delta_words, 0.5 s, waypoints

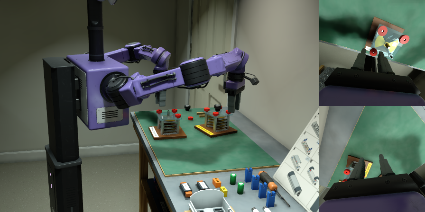R 320 497 1558, 0 100 0, -53 0 -85, 42. L 13 523 1709, 0 100 0, 34 0 -94, 36. Base. Camera 673, 0 30 95, 100 -2 0

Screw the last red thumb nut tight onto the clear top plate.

R left 17 up 10 away 37 tipaway 0 L right 35 up 26 away 117 ccw 2 open 16 B500500500
